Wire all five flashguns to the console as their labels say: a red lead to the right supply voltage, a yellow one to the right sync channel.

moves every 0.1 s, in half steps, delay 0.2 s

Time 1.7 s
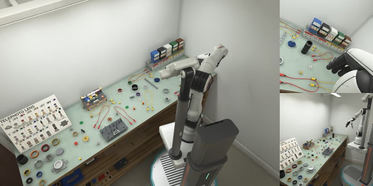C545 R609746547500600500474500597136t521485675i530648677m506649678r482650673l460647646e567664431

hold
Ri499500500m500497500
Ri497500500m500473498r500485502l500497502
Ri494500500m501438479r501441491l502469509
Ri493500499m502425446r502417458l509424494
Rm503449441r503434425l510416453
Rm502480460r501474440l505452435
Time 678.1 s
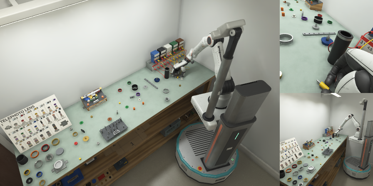C545 R581824617495595470401500515000t525551653i526579655m509562603r486557592l470556583e632689568

R502500499m500500496r500500496l501501496
Rt501506498i501495498m500500496r500500496
Rt501505499m500500496r500501496l500501497
R502502499t501506498i501494498m500500496r500501496l500501497
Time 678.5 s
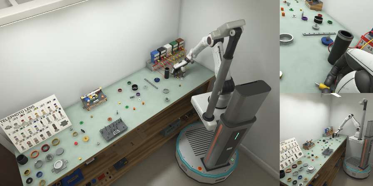C545 R581824617495595469401500515000t524553653i526578655m509562597r486557587l470557578e632689568

Rt501508497i501493497m500500496r500501496l500501497
Rt501509496i501492496m500500496r499501496l500501497
Rt501510496i502491496m500501497r499501497
Rm500502498r499502498l500501498
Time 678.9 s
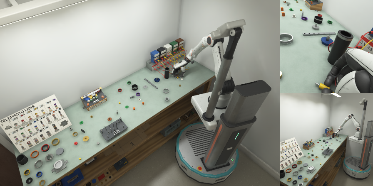C545 R581824617495595469401500515000t525553653i526578655m509562592r486558582l470558574e632689568

hold
Rm500501499r500502499
R502492496
R502472496
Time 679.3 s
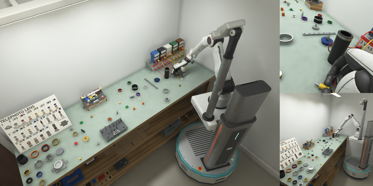C545 R581824617495595470401500515000t525553653i527578656m509564589r486560580l469559572e632689568

R505450497498506497500t502509497
R509432499494516487500t501505498i500495498r499501499
R514424500491526479500
R520424501487534473500t501506497i500494497
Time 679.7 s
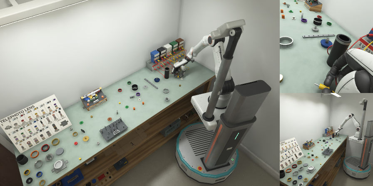C545 R581816617496595468402502518000t524553654i527578656m509564589r486560579l469559572e634683562

R527430511486544471500t501508497i501492496
R530440531489550472500t502509497i502491496
R531450544490554471500t502510496i502490495
R529462548491554472500t502511495
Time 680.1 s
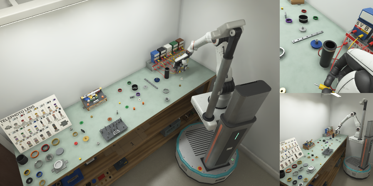C545 R587799619504591459417526549000t523553654i526578656m509564589r485561579l469559572e635676551

R530468552495558474500i502490494
R530474552499560477500
R530476552501560480500
R528478553504562481500
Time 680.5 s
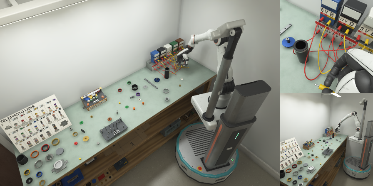C545 R593793629501588452446541574000t523553654i527578657m509564589r485561579l469559572e636674549

R527480552506562484500
R527480552510560486500
R527480552511562488500
R524484551513560491500
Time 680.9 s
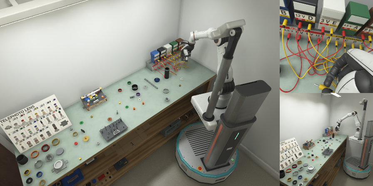C545 R599788642488590458497542591000t523553654i527578657m509564589r485561579l469559572e636674547

R522486552517560493500
R519488554518558495500
R515492555519556497500
R509502561522554500500
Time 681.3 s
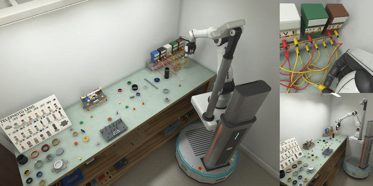C545 R603785653477594473535533588000t523553654i527578657m509564589r485561579l469559572e635674547

R498510563524552503500
R486522562522548505500
R479532559520542506500
R479538552518532505500
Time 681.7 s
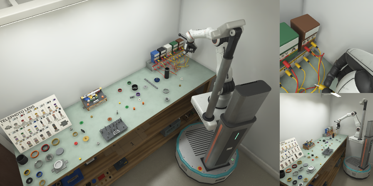C545 R603786668470595499567522571000t523553654i527578657m509564589r485561579l469559572e631677552

R481538541514522503500
R484536527
R490528514
R498512504
